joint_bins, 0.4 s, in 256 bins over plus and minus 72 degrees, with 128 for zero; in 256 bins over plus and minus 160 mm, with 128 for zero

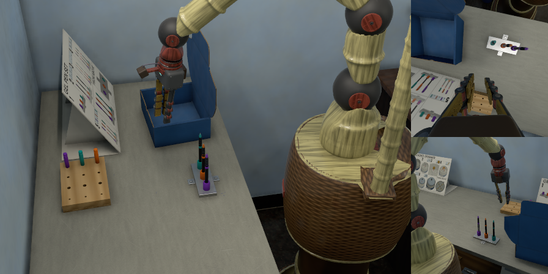R joints 2 2 31 99 -6 40 152, 570 -37 230, 14 -7 -99, -49 86 -13, 27. Torso joints 250. Base. Camera 367 1310 1193, 5 -79 -61, -100 -6 0

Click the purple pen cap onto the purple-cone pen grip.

126 142 127 113 128 115 95 52 128 128 128 128
